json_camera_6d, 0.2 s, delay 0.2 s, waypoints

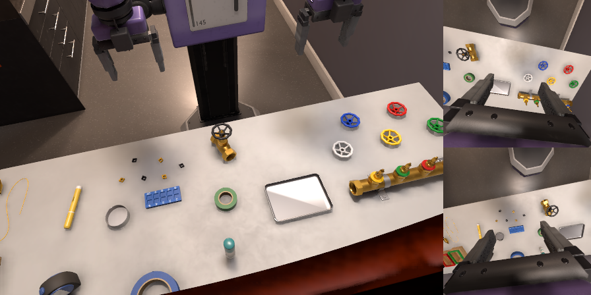R -185 -174 618, 6 55 83, 98 -21 7, 94. L 225 -235 634, 6 55 83, 98 -21 7, 94. Camera 731, -6 -55 -83
{"right": {"position": [-0.185, -0.174, 0.618], "rotation": [-0.211, -0.807, 0.551, 0.976, -0.209, 0.066], "gripper": 0.094}, "left": {"position": [0.225, -0.235, 0.634], "rotation": [-0.211, -0.808, 0.550, 0.976, -0.209, 0.067], "gripper": 0.094}}

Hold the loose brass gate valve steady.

{"right": {"position": [-0.179, -0.169, 0.626], "rotation": [-0.211, -0.807, 0.551, 0.976, -0.209, 0.066], "gripper": 0.094}, "left": {"position": [0.220, -0.228, 0.635], "rotation": [-0.142, -0.810, 0.569, 0.989, -0.144, 0.042], "gripper": 0.094}}
